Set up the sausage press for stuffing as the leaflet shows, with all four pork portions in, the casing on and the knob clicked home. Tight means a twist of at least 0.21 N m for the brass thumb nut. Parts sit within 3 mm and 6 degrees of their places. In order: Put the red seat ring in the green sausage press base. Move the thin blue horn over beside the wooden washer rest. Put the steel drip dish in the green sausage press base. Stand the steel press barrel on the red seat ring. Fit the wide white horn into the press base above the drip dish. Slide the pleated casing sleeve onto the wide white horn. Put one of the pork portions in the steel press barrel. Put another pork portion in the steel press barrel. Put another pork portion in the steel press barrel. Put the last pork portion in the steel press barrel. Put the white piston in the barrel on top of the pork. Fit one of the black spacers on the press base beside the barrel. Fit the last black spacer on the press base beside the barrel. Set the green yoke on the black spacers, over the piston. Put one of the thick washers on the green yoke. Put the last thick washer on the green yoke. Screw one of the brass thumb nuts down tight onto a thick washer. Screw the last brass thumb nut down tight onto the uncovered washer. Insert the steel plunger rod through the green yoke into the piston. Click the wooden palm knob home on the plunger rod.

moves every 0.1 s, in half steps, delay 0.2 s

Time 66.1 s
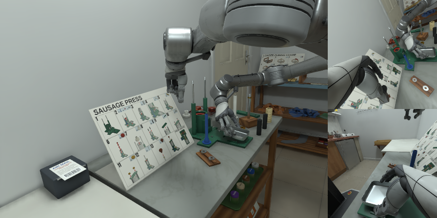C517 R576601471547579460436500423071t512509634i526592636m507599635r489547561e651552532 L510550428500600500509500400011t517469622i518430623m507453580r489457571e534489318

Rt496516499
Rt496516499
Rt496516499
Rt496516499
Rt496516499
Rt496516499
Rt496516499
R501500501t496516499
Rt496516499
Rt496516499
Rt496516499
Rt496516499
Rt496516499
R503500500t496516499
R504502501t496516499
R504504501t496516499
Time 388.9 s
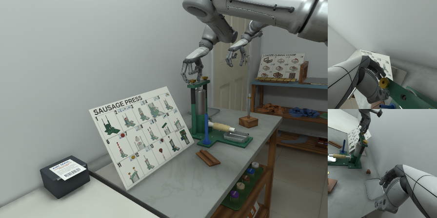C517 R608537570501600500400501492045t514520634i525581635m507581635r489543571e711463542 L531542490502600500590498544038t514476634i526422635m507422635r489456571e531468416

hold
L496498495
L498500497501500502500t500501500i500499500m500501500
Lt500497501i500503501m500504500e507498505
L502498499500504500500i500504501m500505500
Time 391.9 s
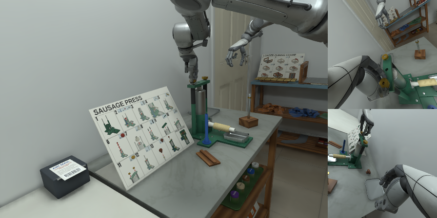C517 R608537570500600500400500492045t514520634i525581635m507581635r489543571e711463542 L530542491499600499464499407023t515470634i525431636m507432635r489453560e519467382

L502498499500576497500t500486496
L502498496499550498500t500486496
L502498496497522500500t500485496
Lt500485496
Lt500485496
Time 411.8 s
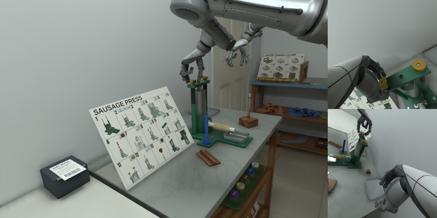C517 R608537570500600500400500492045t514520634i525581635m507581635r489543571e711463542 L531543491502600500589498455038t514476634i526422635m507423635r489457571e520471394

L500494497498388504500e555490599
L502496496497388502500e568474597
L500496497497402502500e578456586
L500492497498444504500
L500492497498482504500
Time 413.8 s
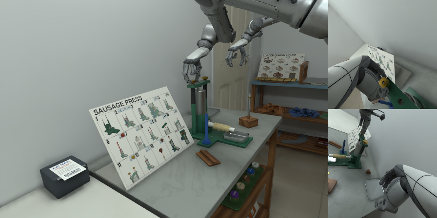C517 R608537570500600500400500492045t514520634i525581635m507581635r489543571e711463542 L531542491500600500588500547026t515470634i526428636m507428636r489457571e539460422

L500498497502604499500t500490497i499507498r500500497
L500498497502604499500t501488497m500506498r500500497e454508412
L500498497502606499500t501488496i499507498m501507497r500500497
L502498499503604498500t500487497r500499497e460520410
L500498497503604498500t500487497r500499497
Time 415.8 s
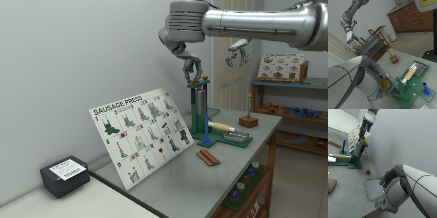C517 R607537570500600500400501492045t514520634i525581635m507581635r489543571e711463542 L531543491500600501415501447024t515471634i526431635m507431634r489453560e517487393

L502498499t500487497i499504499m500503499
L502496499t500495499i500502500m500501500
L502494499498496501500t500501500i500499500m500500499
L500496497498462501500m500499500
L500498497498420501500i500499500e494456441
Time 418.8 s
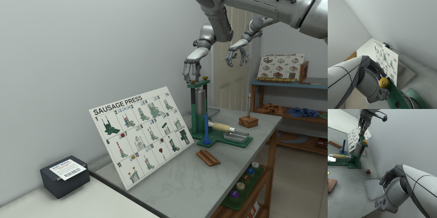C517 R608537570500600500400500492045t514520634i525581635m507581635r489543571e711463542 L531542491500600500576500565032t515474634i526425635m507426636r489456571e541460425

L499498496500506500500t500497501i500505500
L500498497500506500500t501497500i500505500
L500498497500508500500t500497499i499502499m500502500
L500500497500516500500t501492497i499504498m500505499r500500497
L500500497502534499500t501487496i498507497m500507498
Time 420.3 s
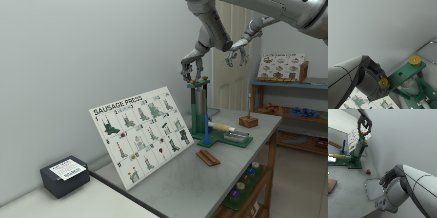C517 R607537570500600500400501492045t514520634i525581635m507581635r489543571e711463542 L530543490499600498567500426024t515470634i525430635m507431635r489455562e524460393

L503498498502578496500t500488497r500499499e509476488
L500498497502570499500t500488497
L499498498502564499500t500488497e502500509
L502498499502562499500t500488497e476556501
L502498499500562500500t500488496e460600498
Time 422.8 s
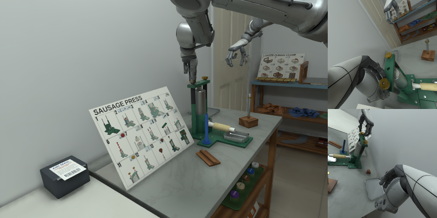C517 R608537570500600500400500492045t514520634i525581635m507581635r489543571e711463542 L531542491500600498494498400037t514476634i525423636m507423635r489455563e519467381

L500498497501398502500r500500504
L503496500501390502500
L504498502501388502500r500500501e525490590
L501498502500388503500
L499498498498390504500
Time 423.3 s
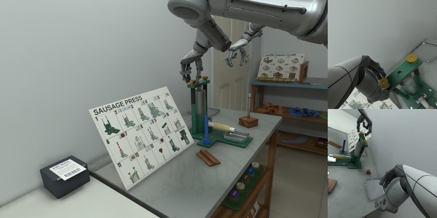C517 R608537570501600500400501492045t514520634i525581635m507581635r489543571e711463542 L531543490502600500574499433038t514477634i525422636m507422635r489457571e519471388

L500498497497390502500e551480605
L500498497498388501500
L503496498497388502500e560486596
L502498496496394501500e574468592
L503496498497432502500e559468563
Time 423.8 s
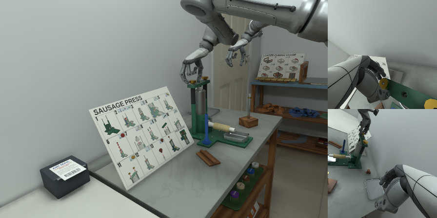C517 R608537570500600500400501492045t514520634i525581635m507581635r489543571e711463542 L530543490501600501595498530038t514477634i525422636m507422635r489456571e529467412

L503494498498474501500
hold
hold
hold
hold
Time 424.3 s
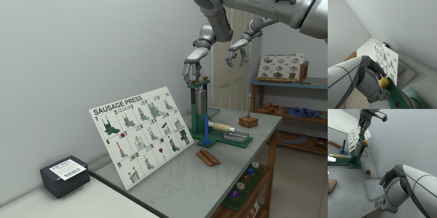C517 R608537570500600500400500492045t514520634i525581635m507581635r489543571e711463542 L531542490501600500575499566038t514477634i525422636m507422635r489456571e540462424

L502498499t501496500i500504500m500502501
L500498497501504502500t501494500i500506500m500504501
L500498497i500506500m500505500
L500498497500504500500t501495500i500506500m500506500
L500498497500504500500t501496500i500506500m500506500
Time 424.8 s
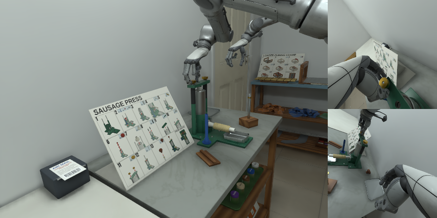C517 R608537570500600500400500492045t514520634i525581635m507581635r489543571e711463542 L531543491500600500577500564031t515472634i525427636m507425636r489456571e540462424

L500498497500506500500t500501500i500501500m500505500
L500498497500510500500t500497499i500504499m500501499
L500498497500516500500t501491498i499506498m500503498r500500498
L500498497500530500500t501486496i499508497m499505497r500500497
L502498499500550500500t501489497i499507498m500504498r500500497
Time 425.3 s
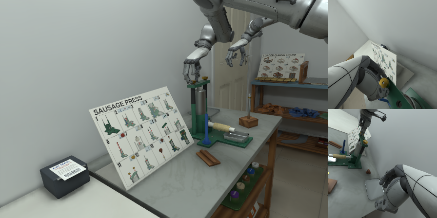C517 R608537570500600500400500492045t514520634i525581635m507581635r489543571e711463542 L531542491500600500581500559026t515471634i526429636m507429636r489456571e539461423

L500498497502574499500t501490497i499507498r500500497e473490453
L500498497502596499500t501490498i499508498m500505499r500500497
L500498497502604499500t501488497i499508498r500500497
L500498497502604499500t501486497i499509498m500506499r500500497e454508412
L502498499502606499500t501485496m500506498r500499497
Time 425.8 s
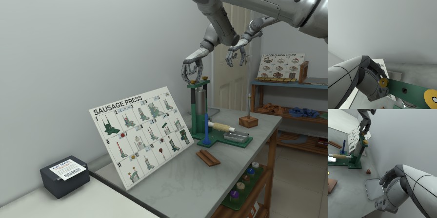C517 R608537570500600500400500492045t514520634i525581635m507581635r489543571e711463542 L531543490500600499600500498024t515470634i526430636m507429635r489456566e533459412

L502498499503606498500t501485496r500499497e460522410
L502498499503606498500t501485496
L500498497503604498500t501485496m500505498r500499498e480512432
L502498499502592499500t501485496
L503500498502580499500t501485496r500499499e506478485
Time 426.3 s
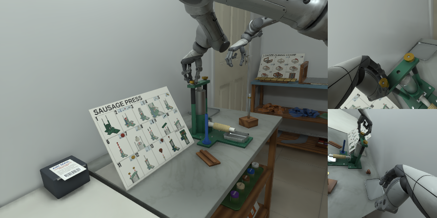C517 R607537570500600500400501492045t514520634i525581635m507581635r489543571e711463542 L531543490500600498553499415023t515470634i526431636m507430635r489455562e522462389

L502498499500572497500t501485496r499499499
L500498500502568499500t501485496e502500509
L500498500503566500500t501485496e475560497
L502498499500566500500t501485496e460604498
L500498497499578498500t501484496m500503499e464624518
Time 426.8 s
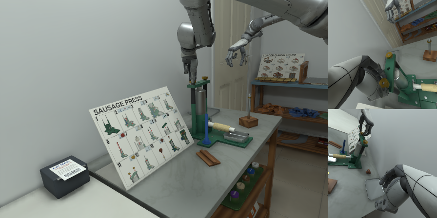C517 R608537570500600500400500492045t514520634i525581635m507581635r489543571e711463542 L531543491499600500484500401023t515471634i526431636m507431635r489454560e523459384

L500498497499594498500t501484496
L502498499499588498500t501484496
L503498498499568498500t501485496m500504498
L503498498499540498500t501485496
L503498498499516498500t501484496
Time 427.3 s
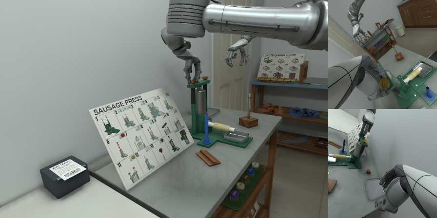C517 R607537570501600500400501492045t514520634i525581635m507581635r489543571e711463542 L530543491499600501422500438023t515470634i526431636m507431635r488454560e516483389

Lt501485496
Lt501485496
Lt501487497i498507498m500503499
L503496498498500501500t500495499i499503499m500501500
L503494498498498501500t500501500i500499500m500499500
L500496497498464501500
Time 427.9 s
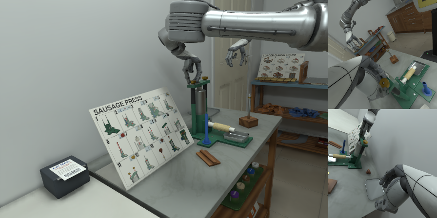C517 R608537570500600500400500492045t514520634i525581635m507581635r489543571e711463542 L531543491500600501415501448023t515470634i526431636m507431635r488454560e517487394

L500498497498420501500m500499500e494458444
L501500494500404500500t500499500i500498500m500498500
L502498493500412500500t500501500i500497500m500497500e510426461
L502498496501420502500t499504499i500493499m500494500r500501502
L502500496501422502500i500493500m500494501r500501506
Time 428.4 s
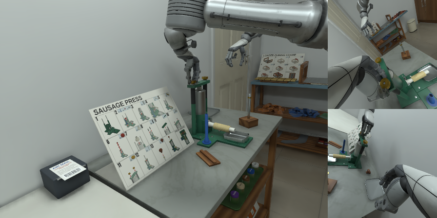C517 R608537570500600500400500492045t514520634i525581635m507581635r489543571e711463542 L530543491500600499447499415028t515473635i526429636m507430635r488454560e516479385

L503502495502424499500t500502500i500495500r501501506e500498490
L502500496503420500500i500499500r501501506e489534499
L499500496501406502500m500499500r501501505
L500498497501394502500r500501505
L502498499502390503500r500501503e515502575
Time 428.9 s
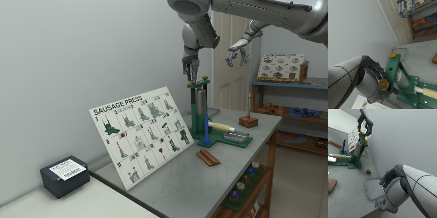C517 R608537570500600500400500492045t514520634i525581635m507581635r489543571e711463542 L531543491501600498518498402038t514477634i526422636m507423636r489455566e518470381

L501496502501388504500
L500496500500388503500e536488604
L499498498498388501500e545480607
L499498496497388502500e553480606
L499496496495388504500
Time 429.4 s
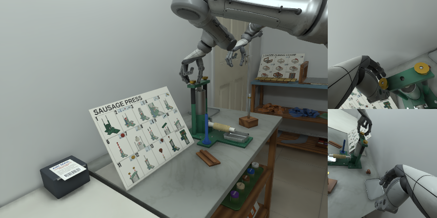C517 R608537570500600500400500492045t514520634i525581635m507581635r489543571e711463542 L531543491502600501593498463038t514476634i526423635m507422635r489457571e522470399

L500496497495390504500e568476597
L502498496497400502500e581452587
L503492498498438504500
hold
hold
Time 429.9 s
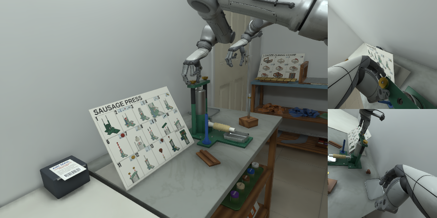C517 R608537570501600500400501492045t514520634i525581635m507581635r489543571e711463542 L531544491502600501581498558038t514476634i526423635m507422635r489457571e538463422

hold
hold
Lt500499500m500501500
Lt501496500i499504500m500504500
L500498497501504502500t501494500i499505500m500505500
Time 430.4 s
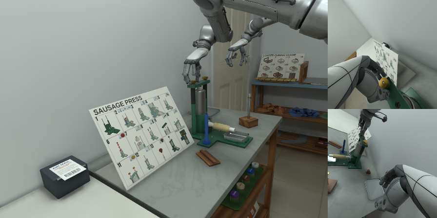C517 R607537570501600500400501492045t514520634i525581635m507581635r489543571e711463542 L531543491501600500576500566038t514476634i526423635m507422635r489457571e540462425

L499498496m500505500
L499498496500504500500t501495500i500505500m500505500
L499496496500504500500t501496500i500505500m500506500e504496502
L500498497500506500500t500501500i500502500m500501500
Lt501484496i499506498m500507497r500500499
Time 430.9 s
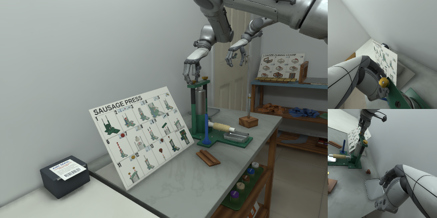C517 R608537570500600500400500492045t514520634i525581635m507581635r489543571e711463542 L531543491500600500577500563027t515471634i525427635m507428636r489457571e540461424

L500498497502506499500t503469488i498513495m499514493r500500497
L500498497502514499500t505458480i497520492m499520490
L500496497500526500500t505460481r500500497
L499496498500546500500t505461482i498521493m499520491r500500497
L499496498500562500500t504461482r500500497
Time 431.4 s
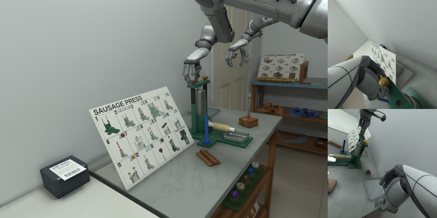C517 R608537570500600500400500492045t514520634i525581635m507581635r489543571e711463542 L531543491501600500582500558022t516468634i525429635m506430635r489457569e539460423

L499496498501570502500t504462482r500500497
L499496498503572500500t504461481r500499497e471494447
L499496498502572499500t504461481r500499497
L499496498502572499500t504461481r500499497
L500496500502572499500t504461481i496521492r500499498e468508439
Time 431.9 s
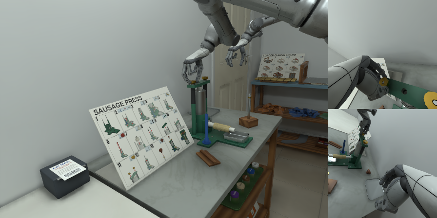C517 R608537570500600500400500492045t514520634i525581635m507581635r489543571e711463542 L531543490500600499600500506021t516467634i526430635m505431635r489456564e533458412

L500496500502572499500t504461482m501518492
L500496500503572500500t504461482r500498499
L500496500503574500500t504461482e476514440
L501496502502574499500t504461481
L502496503502572499500t504461481m499517492
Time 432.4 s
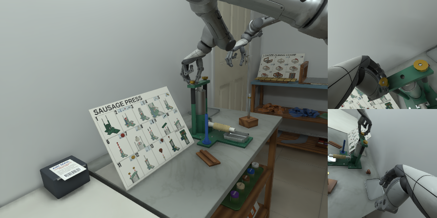C517 R607537570500600500400500492045t514520634i525581635m507581635r489543571e711463542 L531543490500600499582500443021t516468634i525429635m506432635r489454561e525460395

L504496502502572499500t504461481
L504496502502574499500t504460481m500515492e497494474
L506496501502576499500t503461482i498523492m501515493
L506496501502574499500t503461482m501514493
L507496502502570499500t503461482e499506508
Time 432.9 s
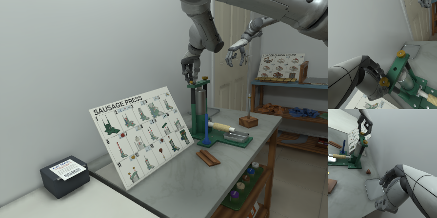C517 R607537570501600500400501492045t514520634i525581635m507581635r489543571e711463542 L530543490500600499530499405021t516468634i524428635m505434634r489453560e522461383

L508496504500568500500t503461482e481550508
L511498501500572500500t503461482i498525491m500511495e471578512
L516498498500574497500t502462482m500506498e476580521
L518496496500560497500t502462482i499526490m500504498
L519496495500542497500t502463482
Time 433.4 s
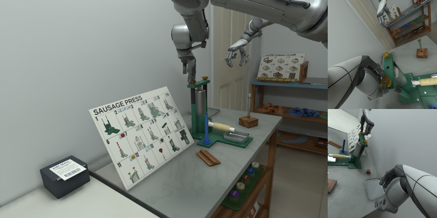C517 R607537570501600500400501492045t514520634i525581635m507581635r489543571e711463542 L528543491498600500467499406016t516466633i524427636m506440632r489453560e519467383

L519496495499524498500t502463482i498527490m501501499
Lt504463482i496523492m500507495
Lt504463482
L519496492499504498500t504463482
Lt504463482
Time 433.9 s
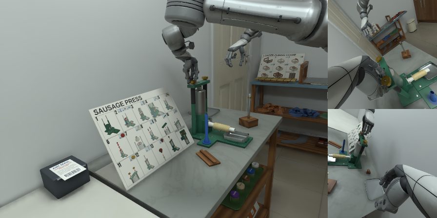C517 R607537570501600500400501492045t514520634i525581635m507581635r489543571e712463542 L528543491499600501439500421014t516465633i526427636m506443631r489453560e517476386

Lt504463482
Lt504463482
Lt504463482
Lt504468486i498520494m500505497
L521494494t501486496i499509498m500502499
L521492494t500501500i500499500m500499500
hold
L518492494499498498500i500499500
L518494494499476498500t500499500i500499500m501498500
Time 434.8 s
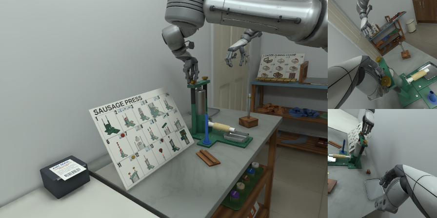C517 R607537570501600500400501492045t514520634i525581635m507581635r489543571e712463542 L529543491499600500438500421016t516467634i525426636m505443631r489453560e517476386

L515496493500448500500t500500499i500498500m501496500e513446487
L515496493500434500500t499505499i500495500m501489501r500501502e521428491
L515496493500432500500t499508500i500493500m501481503r500502505
L515498496502452499500t499509500i500496499m502479503r500501506
L510500497502478499500t499504501i500499500m503482503r500501506
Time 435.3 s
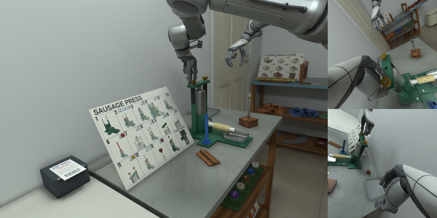C517 R607537570501600500400501492045t514520634i525581635m507581635r489543571e712463542 L529543491499600499467499406023t515470633i526423636m505439631r489454561e520466383

L500502497i500502500m501495502r500501505
Lt500499501i500503500m500503501r500502504
Lt500499500m499506500r500501503
Li500502500
hold
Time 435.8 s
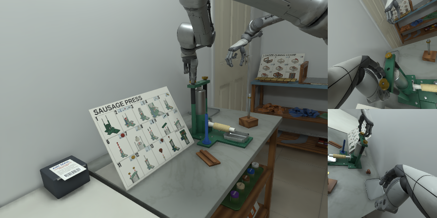C517 R608537570501600500400501492045t514520634i525581635m507581635r489543571e711463542 L531543491500600500489500401042t514477634i526420636m507419636r489456570e523459383

L505498496
hold
hold
hold
hold
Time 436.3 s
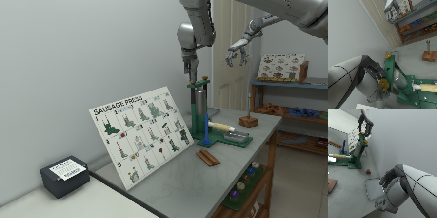C517 R608537570500600500400500492045t514520634i525581635m507581635r489543571e711463542 L531543491500600500489500401038t514476634i526422636m507422635r489457571e523459383

L502498496500502500500t500499500i500503500m500502500
L502498496500504500500t501496500i500506500m500505500
L500498497500506500500m500505500
Lt501496500i500506500m500505500
L500498497500504500500t501496500i500506500m500505500
L502498496500504500500t500501500i500506500m500505500
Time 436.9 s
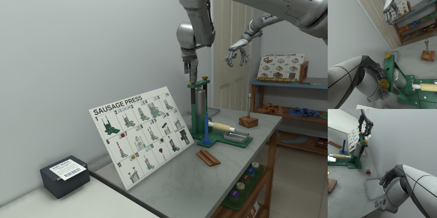C517 R608537570500600500400500492045t514520634i525581635m507581635r489543571e711463542 L531543490500600500486500401031t515474634i526427636m507426635r489457571e522459383

L500498497500506500500i500506500m500505500
L500500497500506500500t501492498i499505498m500504498
L499500496500514500500t503473492i498511495m500510495r500500498
L501500494500522500500t505459483i497518492m499517491r500500497
L499498496500528500500t505456481i497521492m499519491r500500497
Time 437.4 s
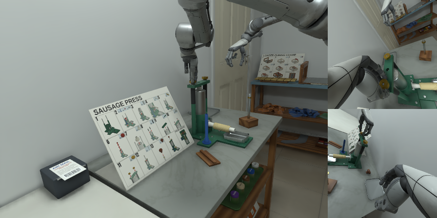C517 R608537570500600500400500492045t514520634i525581635m507581635r489543571e711463542 L531543491500600499481499402025t515474634i526433636m507431636r489457571e522461383

L500498497502528499500t505458481i497522491r500500497
L502498499502528499500t505458481i496523491r500500497e490532510
L503498498500528500500t505459481r500500497
L505498496500518500500t505459481r500500497
Lt505459481i495524490r500499497
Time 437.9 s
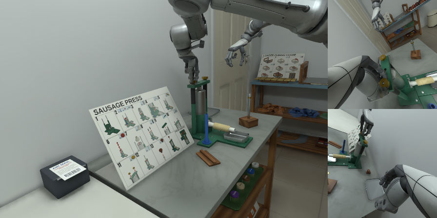C517 R607537570500600500400501492045t514520634i525581635m507581635r489543571e711463542 L530543491500600500459500409021t515470634i528432635m506433634r489456567e519468383

Lt505459481m500516492r500499497
Lt505459481r500499497
Lt505459481r500499498
Lt505459481
Lt505459481r499498499
